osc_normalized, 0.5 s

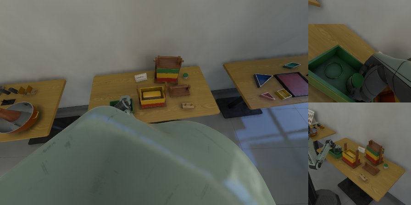R 198 486 805, 2 0 -100, 60 80 1, 32, tips 21 21 149, 20 90 150, 8 54 76, -14 52 67. Head 43 63. Camera 77 44 1619, 34 31 -89, 68 -73 0

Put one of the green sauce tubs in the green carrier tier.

[0.000, 0.001, 0.150, 0.000, 0.000, 0.000, 0.31, -0.006, -0.034, 0.001, -0.001, 0.048, 0.001, 0.000, -0.006, 0.045, 0.000, -0.007, 0.038, 0.000, 0.000]
